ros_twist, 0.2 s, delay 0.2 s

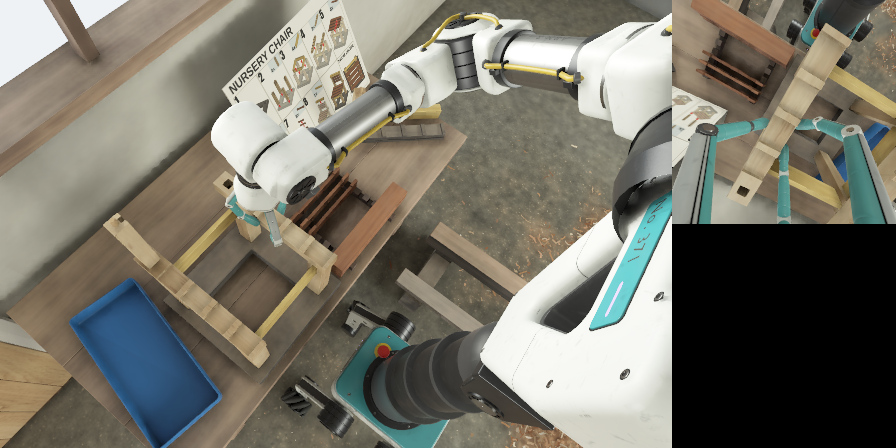R 431 -18 190, -1 -3 -100, 1 100 -3, 40, tips 0 -32 199, 21 12 198, -21 12 198. Base. Camera 176 205 966, 18 -36 -92, -79 -60 8

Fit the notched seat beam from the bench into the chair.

twist: {linear: {x: 0.001, y: -0.014, z: -0.004}, angular: {x: 0.00, y: 0.00, z: 0.00}}
gripper: {position: 0.026}
thumb: {thumb_x: 0.000, thumb_y: -0.071, thumb_z: 0.018}
index: {index_x: 0.020, index_y: 0.039, index_z: 0.012}
middle: {middle_x: -0.020, middle_y: 0.039, middle_z: 0.012}
cmd_vel: {linear: {x: 0.000, y: 0.000}, angular: {z: 0.00}}
